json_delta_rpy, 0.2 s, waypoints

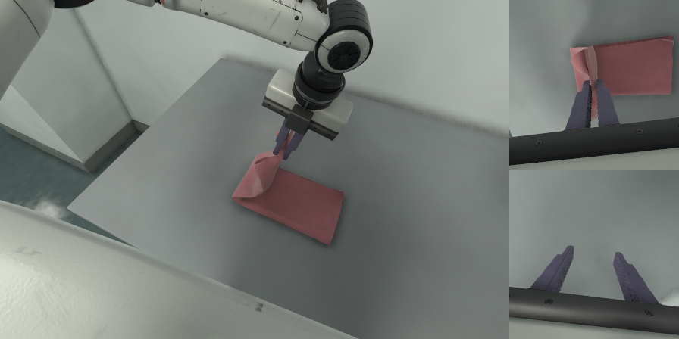R 393 -420 343, 19 -9 -98, 86 49 12, 69. L 473 86 319, 8 21 -97, -8 -97 -22, 10. Base. Head 20 54. Camera 138 25 719, 55 20 -81, 35 -94 0

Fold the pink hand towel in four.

{"right": {"position": {"x": 0.0, "y": 0.1, "z": -0.1}, "rotation": {"roll": 0.1, "pitch": 0.0, "yaw": 0.0}}, "left": {"position": {"x": -3.1, "y": -26.6, "z": -13.8}, "rotation": {"roll": 2.8, "pitch": -1.1, "yaw": -0.1}, "grip": 0.05}, "base": {"forward": -0.2, "left": 0.0, "turn_left": 0.0}}
